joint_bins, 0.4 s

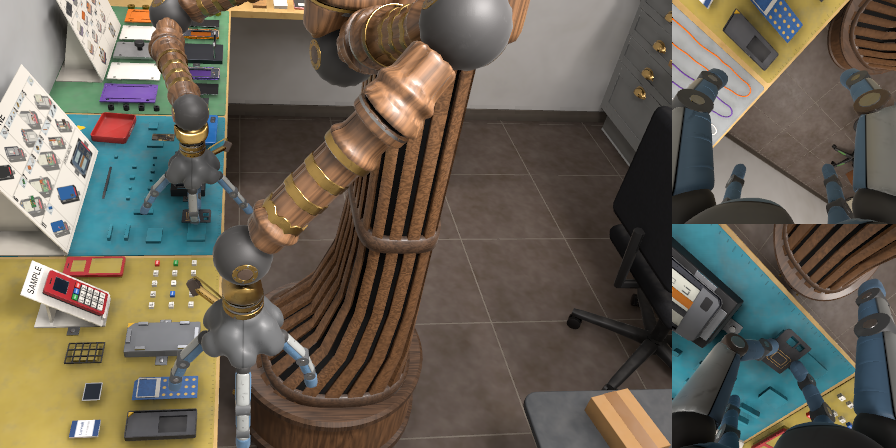R joints 23 64 -113 122 56 -87 15, 386 44 852, 0 0 -100, 0 100 0, 32, tips 0 -25 179, 129 0 171, 0 27 179, -124 0 173. L joints 107 124 -133 123 -75 39 -95, 262 686 1020, 0 0 -100, 0 -100 0, 195, tips 0 110 179, 110 0 179, 0 -110 179, -110 0 179. Torso joints 416. Base. Camera 254 1367 1937, -13 -76 -64, -99 9 9

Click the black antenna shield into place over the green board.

132 133 135 138 136 121 129 22 128 128 128 126 128 129 128 128 128 131 128 129 128 128 128 128 128 128 128 255 128 128 128 128 128 128 128 128 128 128 128 128 128 128 128 128
